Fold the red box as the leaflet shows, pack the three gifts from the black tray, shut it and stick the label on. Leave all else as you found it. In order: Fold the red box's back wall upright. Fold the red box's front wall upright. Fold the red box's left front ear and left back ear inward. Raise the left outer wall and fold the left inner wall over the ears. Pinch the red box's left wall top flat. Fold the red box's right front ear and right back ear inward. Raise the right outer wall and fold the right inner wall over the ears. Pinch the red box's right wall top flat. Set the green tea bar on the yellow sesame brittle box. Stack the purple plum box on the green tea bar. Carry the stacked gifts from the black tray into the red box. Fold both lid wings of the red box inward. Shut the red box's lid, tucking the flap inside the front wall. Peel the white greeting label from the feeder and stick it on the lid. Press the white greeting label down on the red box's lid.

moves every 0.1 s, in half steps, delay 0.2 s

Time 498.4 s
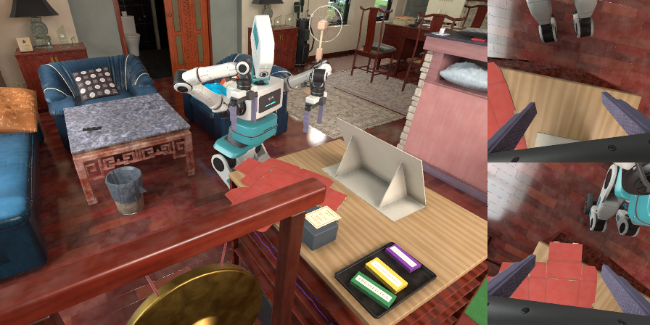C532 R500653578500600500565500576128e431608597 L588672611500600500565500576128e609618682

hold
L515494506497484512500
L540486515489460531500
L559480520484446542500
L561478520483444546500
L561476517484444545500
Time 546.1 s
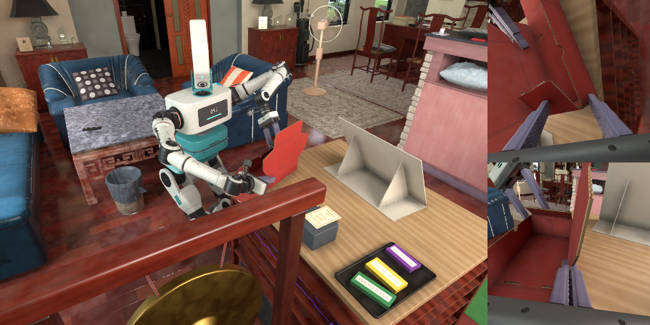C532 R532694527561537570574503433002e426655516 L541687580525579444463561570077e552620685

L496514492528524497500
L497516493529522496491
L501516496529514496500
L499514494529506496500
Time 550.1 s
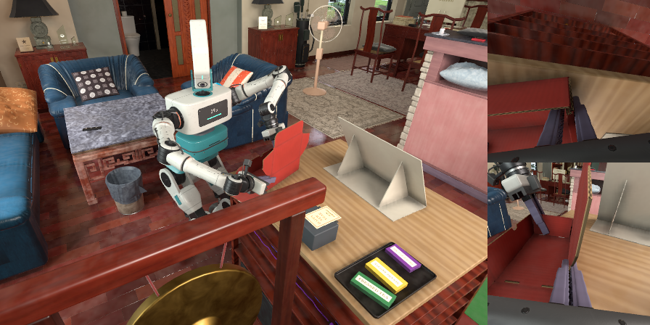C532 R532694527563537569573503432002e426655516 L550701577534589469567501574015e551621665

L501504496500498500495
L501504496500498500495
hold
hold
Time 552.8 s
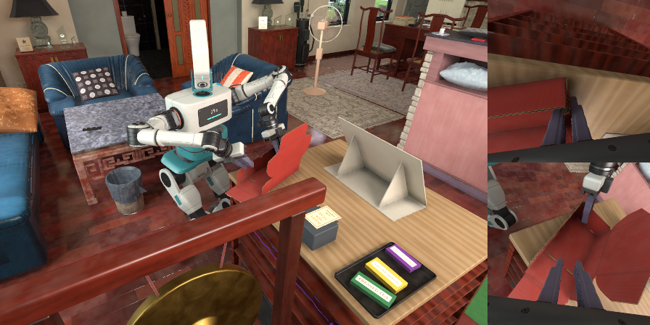C532 R508677533544577545588452497019e405631517 L550702576534589470566500575009e551621665

R588500562449438480500e599470529
R600502563458448484497e605476537
R603504565467462488500e605484545
R599510567477476494497e601490554
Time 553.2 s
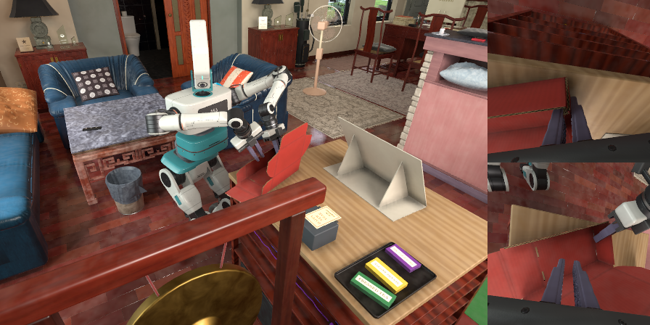C532 R526676547537588531569452555013e427623524 L550702576534589470566500575009e551621665

R592514565485486497500
R582518561493494500497
R572524554497500501500
R564530548497502501497
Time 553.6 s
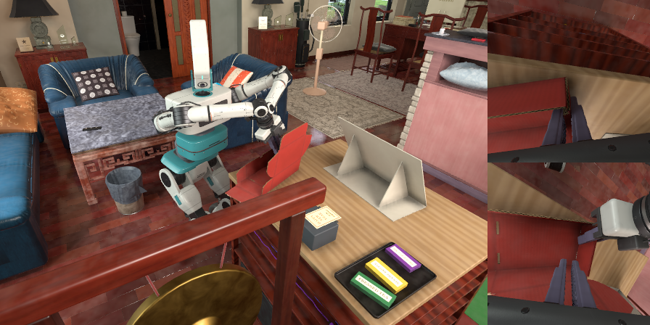C532 R547679561535591524559459570005e449623537 L550702576534589470566500575009e551621665

R549530538
R525528520501502498500
R507526504
R501526498
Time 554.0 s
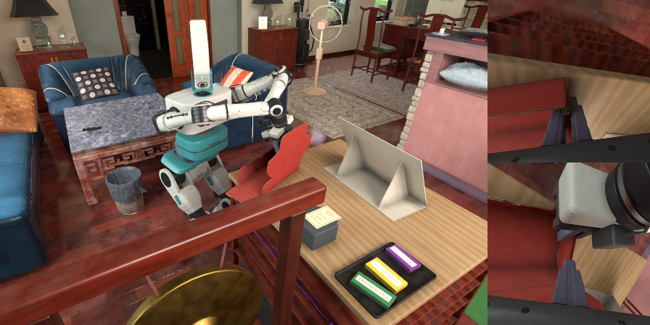C532 R557685570534591523559460570000e459628545 L550702576534589470566500575009e551621665

R501534498
R501546498
R501552498
L500502500502500501508
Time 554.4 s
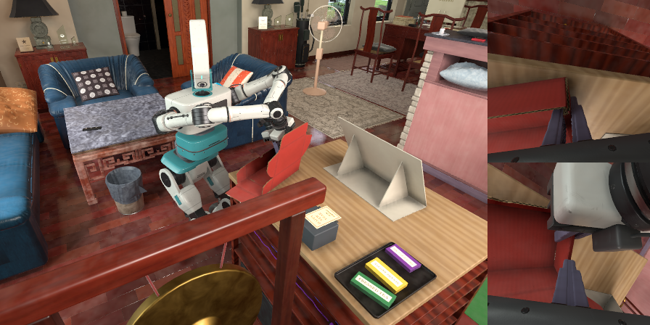C532 R557686570537590524559458569000e458628543 L550702576534589470566500575009e551621664

R501552498 L501502498502500501510
L501502498500500500505
L501502498
hold
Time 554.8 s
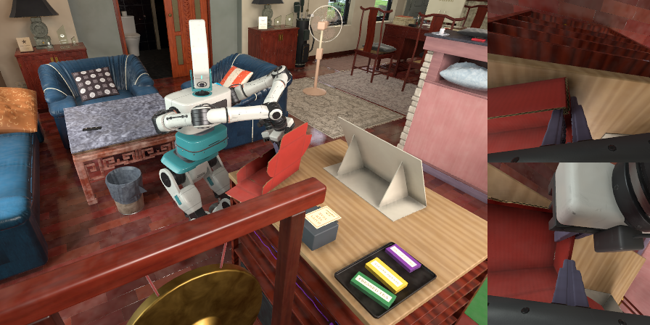C532 R557686570537589525558457569000e458629543 L549702576534589470566500575019e551621664

L504502498502500501500
R499552497
hold
hold
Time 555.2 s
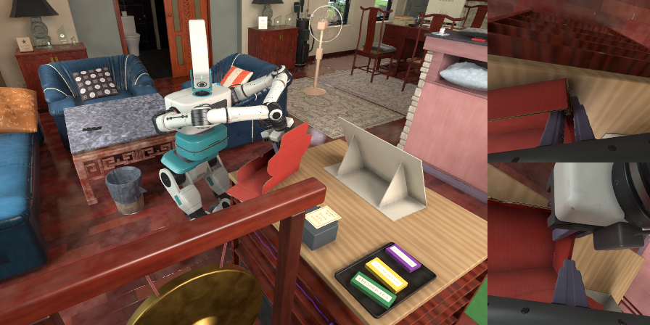C532 R557686570537589525558456568000e458629543 L549702576535589470566500575015e551621664

hold
hold
hold
hold
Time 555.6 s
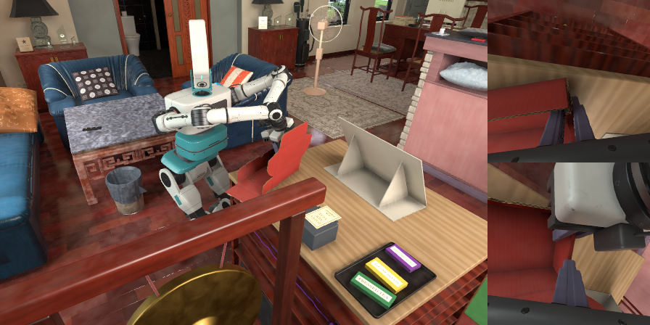C532 R557686570538589525558456568000e458629543 L549702576535589470566500575014e551621664

L507506497
L508508496
L507506497
hold
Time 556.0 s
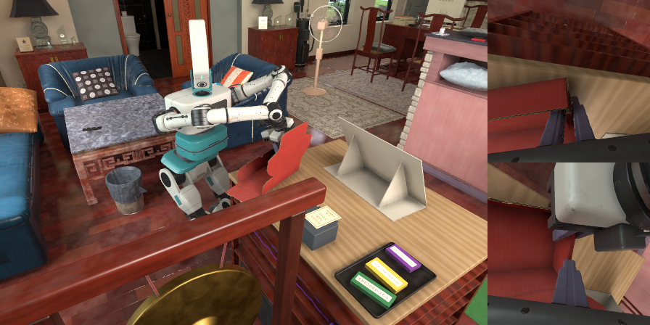C532 R557686570537589525558456568000e458629543 L550702576535589470566500575014e551621664

hold
R497520493496498507500e506496509 L504504498500500500486
R493492488496496507530e502486511
R480468477498498503500
